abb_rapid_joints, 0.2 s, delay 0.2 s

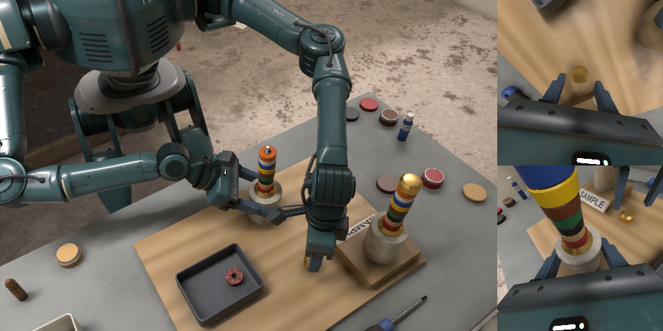R joints 59 15 -84 97 -141 36 -155, 448 167 70, 34 78 -53, 92 -40 1, 71. L joints 87 24 -99 54 -86 80 -94, 607 207 61, 0 0 -100, -83 55 0, 54. Torso joints 363. Base. Camera 932 -81 784, -60 27 -75, 40 92 0
T_ROB_R: MoveAbsJ [59.3,14.6,-84.4,97.5,-141.1,36.0,-155.0], vmax, fine, tool0;
T_ROB_R: g_MoveTo 71.4;
T_ROB_L: MoveAbsJ [86.9,23.8,-98.8,53.7,-86.4,80.4,-93.7], vmax, fine, tool0;
T_ROB_L: g_MoveTo 53.9;
Set_torso [362.8];
Set_base [0.0,0.0,0.0];

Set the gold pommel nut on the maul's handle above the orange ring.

T_ROB_R: MoveAbsJ [59.4,14.5,-84.4,97.4,-141.2,36.2,-154.9], vmax, fine, tool0;
T_ROB_R: g_MoveTo 61.6;
T_ROB_L: MoveAbsJ [86.4,23.4,-99.2,53.4,-86.9,79.7,-93.5], vmax, fine, tool0;
